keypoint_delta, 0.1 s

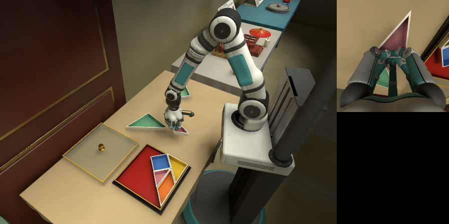R 55 929 856, 6 100 0, -93 5 -36, 5, tips 0 -14 146, 12 -6 146, 5 6 147, -6 8 147, -8 -3 147. Base. Camera 1805, 2 69 73, 100 -2 0

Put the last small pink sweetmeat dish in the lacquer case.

R449501456492500501504499499t500510494i487509491m489485487r512484487l519506487 B500500500
